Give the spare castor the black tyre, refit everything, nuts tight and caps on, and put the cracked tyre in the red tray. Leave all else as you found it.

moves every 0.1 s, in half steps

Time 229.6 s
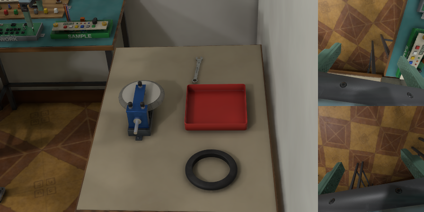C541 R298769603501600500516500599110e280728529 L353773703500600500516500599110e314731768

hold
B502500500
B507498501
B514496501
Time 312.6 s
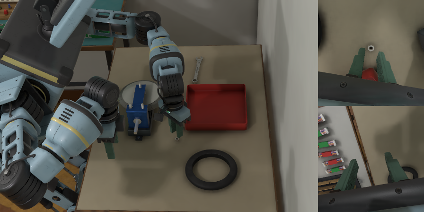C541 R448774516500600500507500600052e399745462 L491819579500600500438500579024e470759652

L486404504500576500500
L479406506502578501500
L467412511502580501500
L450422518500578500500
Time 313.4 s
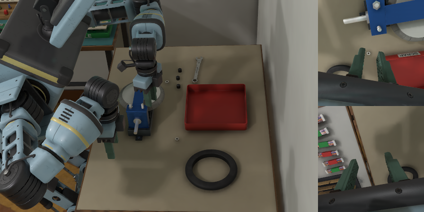C541 R448774516500600500507500600052e399745462 L469790586501600500551500586024e470744663

L413508531502578501500e502506523
L424518527502578501500
L448518518500560503500
L475510508500530503500
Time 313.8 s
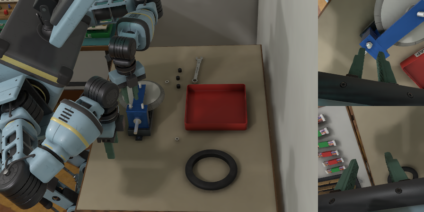C541 R448774516500600500507500600052e399745462 L453792592500600500588500547024e471746666

hold
L500500500
hold
L500512500
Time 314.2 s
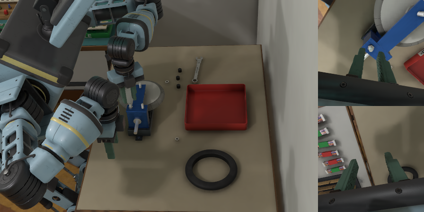C541 R448774516500600500507500600052e399745462 L453793592500600500590500544024e471747666

L500536500
L500544500
L500532500500498500500
L500518500
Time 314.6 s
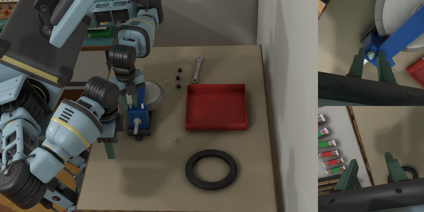C541 R448774516500600500507500600052e399745462 L453800592500600500589500545024e471751667

hold
hold
L500500500500500500476
hold
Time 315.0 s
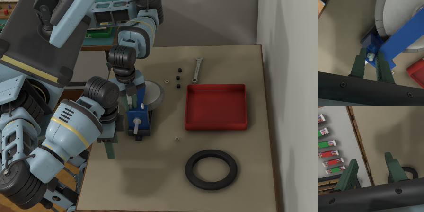C541 R448774516500600500507500600052e399745462 L453801592500600500589500545013e471752667

hold
hold
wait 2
L500500500500482500500
L500500500500464500500
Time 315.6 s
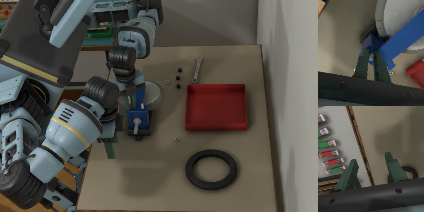C541 R448774516500600500507500600052e399745462 L453801592500600500587500550012e471752667

L500500500500458500500
L500500500500460500500
L500500500500474500500
hold
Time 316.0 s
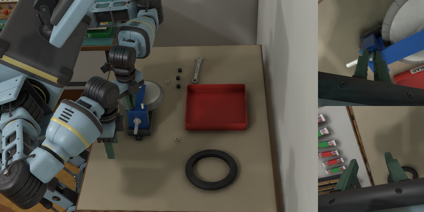C541 R448774516500600500507500600052e399745462 L453801592500600500570500571012e471751667

hold
L500500500500452500500
L500500500500402500500e498486499
L500500500500386500500
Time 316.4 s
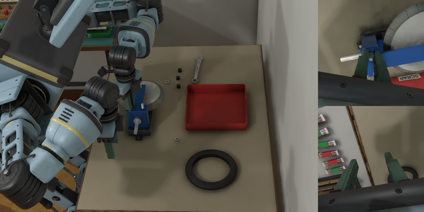C541 R448774516500600500507500600052e399745462 L453801592500600500539500592012e471750667

L500500500500386500500
L500500500500386500500
L502500501500386500500
L502500501500384500500e499486502
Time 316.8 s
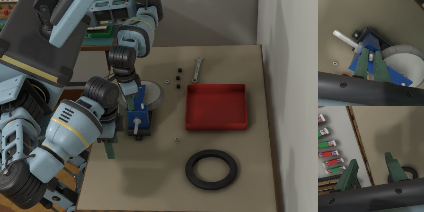C541 R448774516500600500507500600052e399745462 L453801592500600500456500590012e471748667

L502500501500384500500
L502500501500384500500
L502500501500384500500
L502500501500384500500e499480502
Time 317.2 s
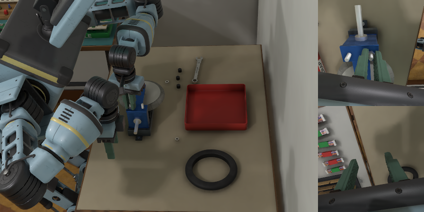C541 R448774516500600500507500600052e399745462 L453801592500600500403500523012e471746667

L502500501500386500500
L502500501500384500500
L502500501500384500500
L500500503500384500500
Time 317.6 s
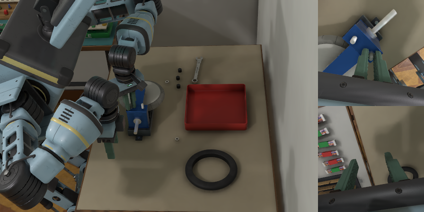C541 R448774516500600500507500600052e399745462 L453801592500600500420500440012e470742667

L500500503500384500500
L500500503500384500500e496478502
L502500501500384500500
L502500501500384500500
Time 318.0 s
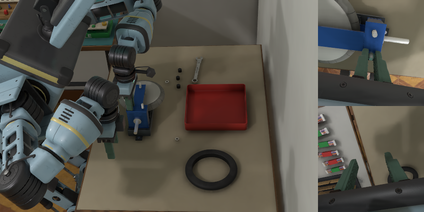C541 R448774516500600500507500600052e399745462 L453801592500600500495500400012e469738667

L502500501500384500500
L502500501500386500500
L502500501500392500500e494476500
L502500501500432500500
